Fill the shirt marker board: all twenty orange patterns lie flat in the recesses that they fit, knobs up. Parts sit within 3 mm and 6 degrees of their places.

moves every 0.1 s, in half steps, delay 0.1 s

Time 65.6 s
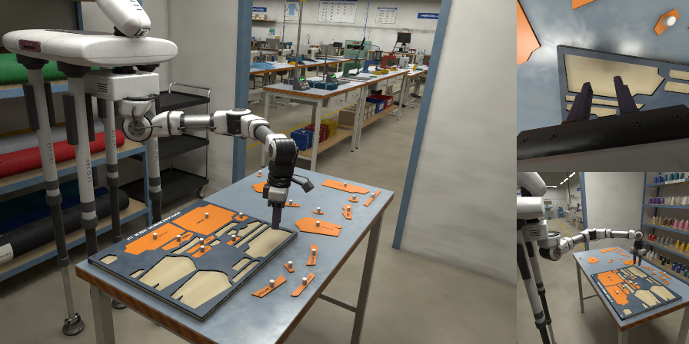C521 R522640509500600500483500402033e488585593

B507488515
B503495506
hold
hold
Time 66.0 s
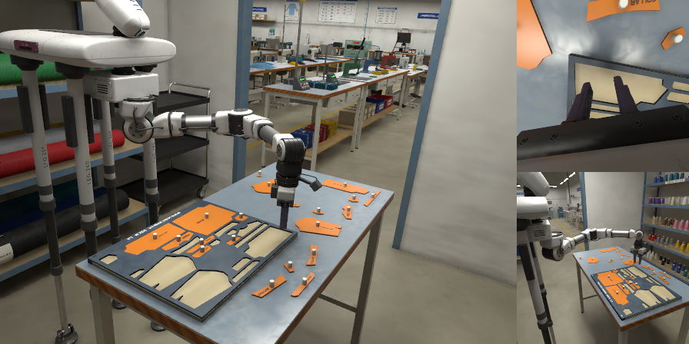C521 R525640510500600499485500401033e489585593

hold
hold
E498500
E482503
E453507
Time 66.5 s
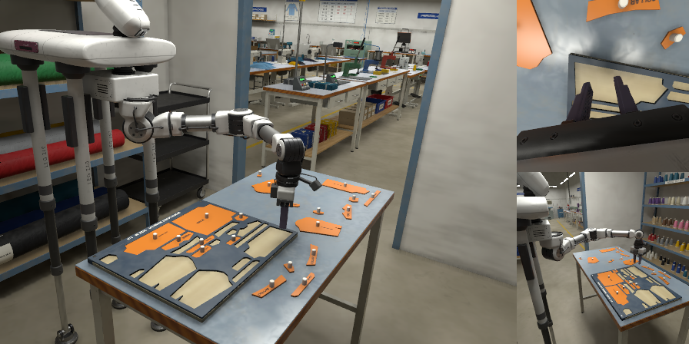C521 R525640510500600499485500401033e489585593

E418513
E390517
E377519
E382518
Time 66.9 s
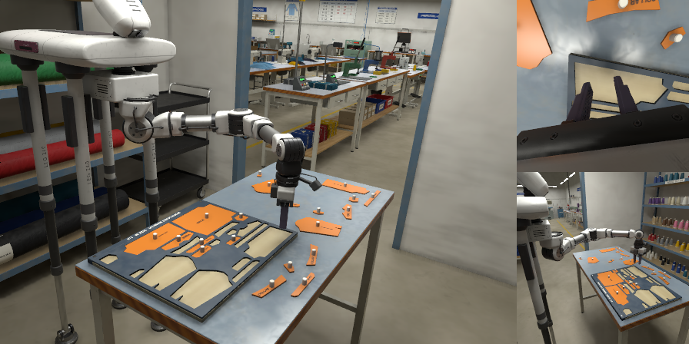C521 R525640510500600499485500401033e489585593

E405515
E440509
hold
hold
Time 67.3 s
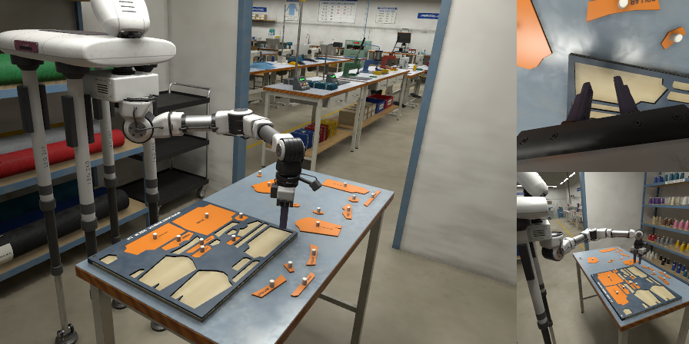C521 R525640510500600499485500401033e489585593

hold
hold
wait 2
R511502509500490500500
R526504522500476500500
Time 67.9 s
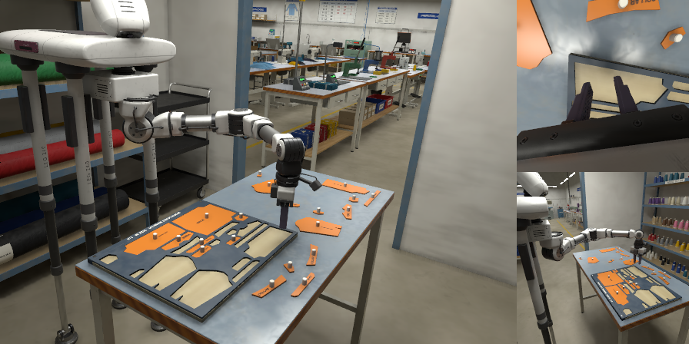C521 R526640510500600499486500401033e489585594

R548506543500454500500
R568506559500436500500
R578504569502426501500
R583504570502424501500
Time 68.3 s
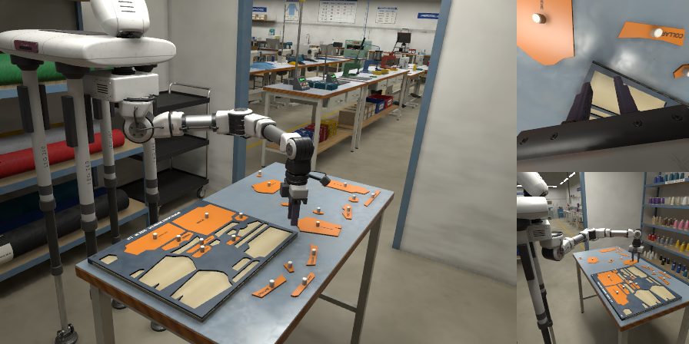C521 R537641521500600500525499403033e489585598

R581504568500424500500
R574508565501428498500
R555514549501448498500
R535516530501468498500
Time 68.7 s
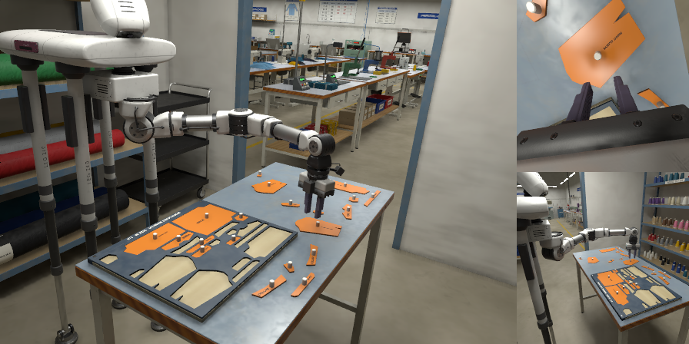C521 R554642535500600500572500430033e489586598

R515510513501486498500
hold
R500500500500500500500
hold
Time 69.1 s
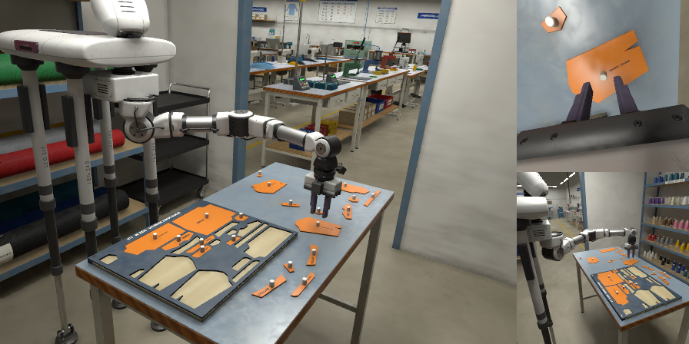C521 R557644538500600500578500437033e489587598

hold
R500526500
R500548500498500499500
R500548500
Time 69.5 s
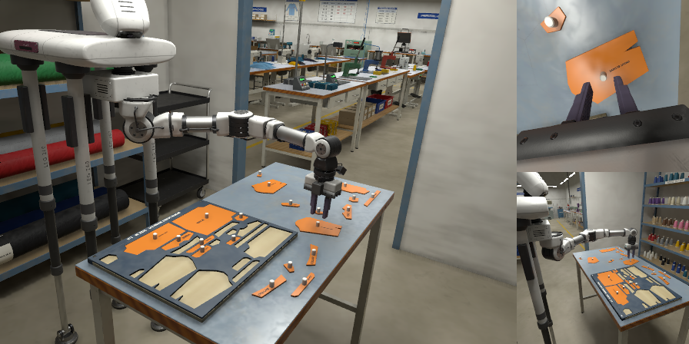C521 R557647538500600500578500438033e489590598

R500532500
R500516500
hold
R500500500
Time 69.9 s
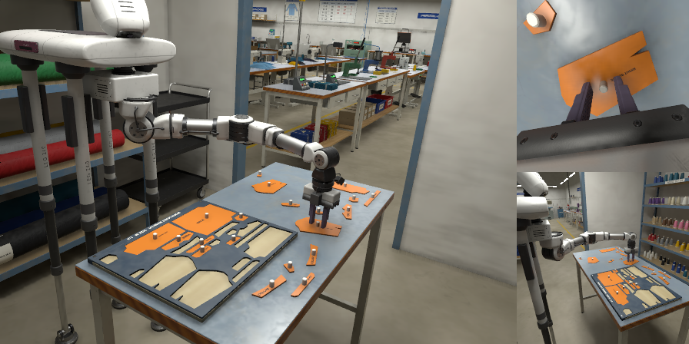C521 R557653538500600499578499438033e490592598

R500500500500500500466
hold
hold
hold
hold
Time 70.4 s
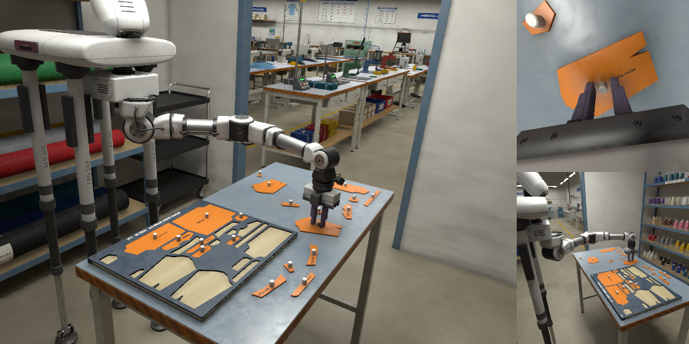C521 R557653538500600499578499438012e490592598

hold
hold
hold
R500470500
R498442499
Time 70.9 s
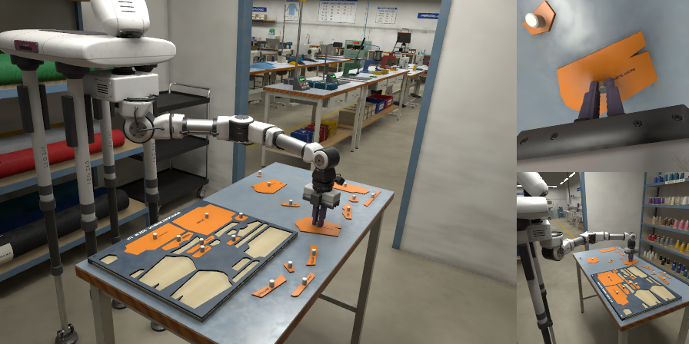C521 R557651538500600499578499438011e489591598

R486438491500506500500
R470452480500514500500
R441466458500528500500
R416474442500540500500
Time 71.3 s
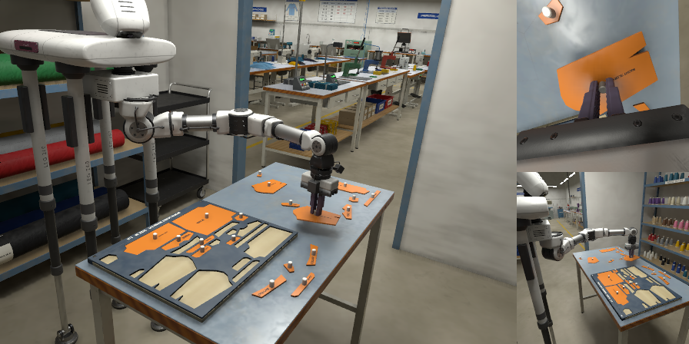C521 R550640533501600499571499429011e489585600

R400486432500546500500
R396494431500548500500
R395498430500550503500
R396498428500550503500
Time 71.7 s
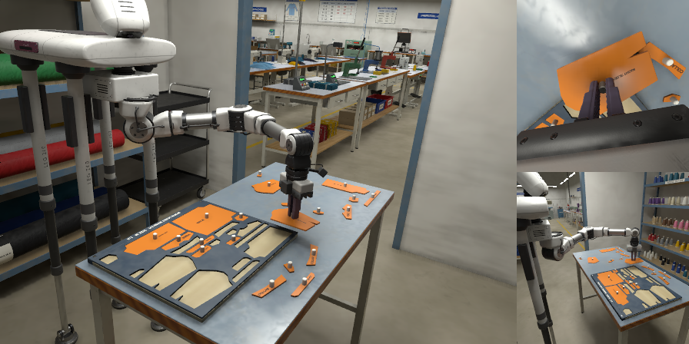C521 R528639518501600500541499409011e489583600

R396498428500548500500
R396498431500548500500
R396498431500548503500
R397500429500548503500
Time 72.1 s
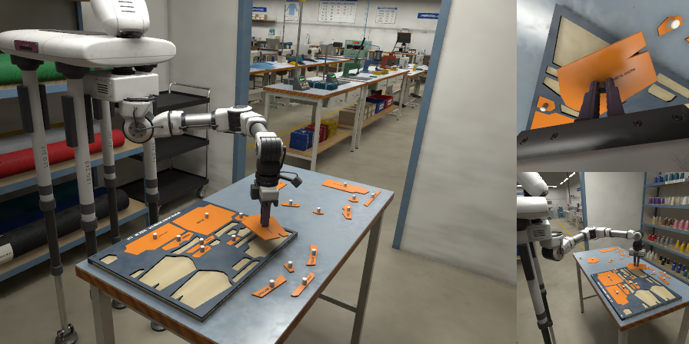C521 R505638503501600500505500400011e489582591

R396500428500548500500
R395500430500548500500
R396498431499548502500
R396500431499550502500
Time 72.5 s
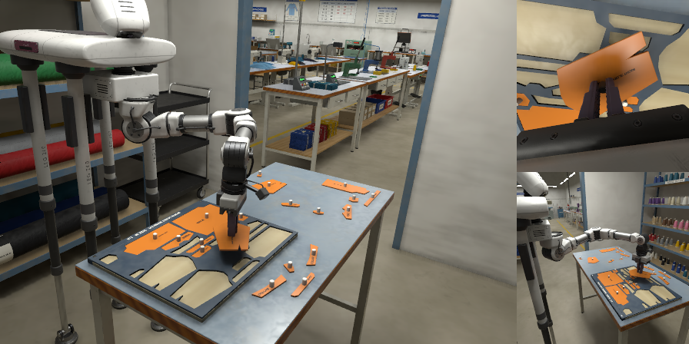C521 R482638487500600500469500405011e487582577

R397502429500550500500
R397504429500548500500
R399508433499546502500
R407512437499542502500
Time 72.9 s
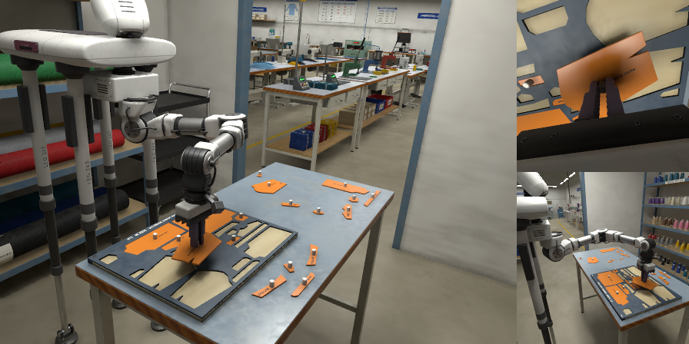C521 R460640472500600500437500423011e482583559

R432518453500532500500
R458526472500520500500
R481534489499510502500
R493538496
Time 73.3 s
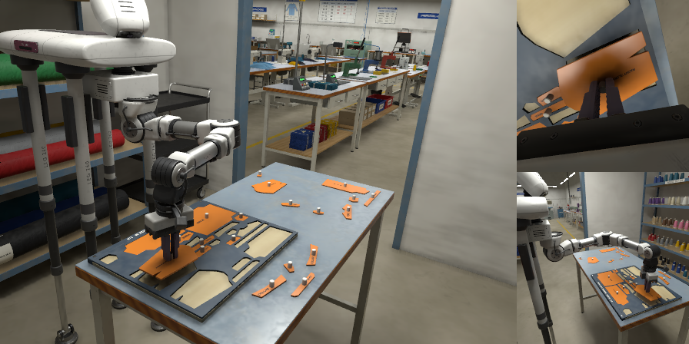C521 R449645465500600500424500435011e478586550

R498528499
R500516500
R502506501
hold
